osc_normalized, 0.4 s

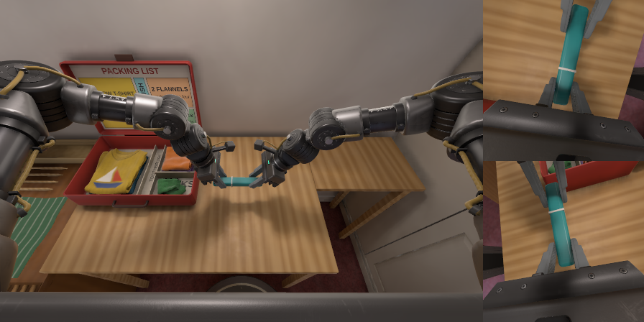R 473 -39 140, 0 58 -82, 100 -1 0, 29. L 473 65 137, 0 -35 -94, -100 0 0, 29. Base. Head 0 52. Camera 126 0 689, 62 0 -79, 0 -100 0

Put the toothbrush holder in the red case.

[0.001, 0.003, 0.000, 0.000, 0.000, 0.000, 0.22, 0.000, 0.000, 0.000, 0.000, 0.000, 0.000, 0.65, 0.000, 0.000, 0.000, 0.000, 0.000]
